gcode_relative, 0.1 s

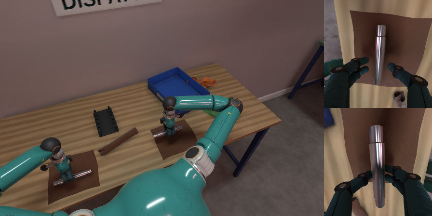R 375 -293 72, 5 -1 -100, -99 16 -5, 23, tips 0 -19 145, 12 21 147, -12 21 146. L 415 240 65, -1 0 -100, 99 -15 -1, 42, tips 0 31 145, 12 -29 147, -12 -29 147. Base. Camera -181 104 977, 58 -37 -72, -53 -85 1

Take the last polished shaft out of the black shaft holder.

T1 G91 G1 X-8.8 Y-4.9 Z-3.1 A0.1 B0.6 C0.1 S8.4
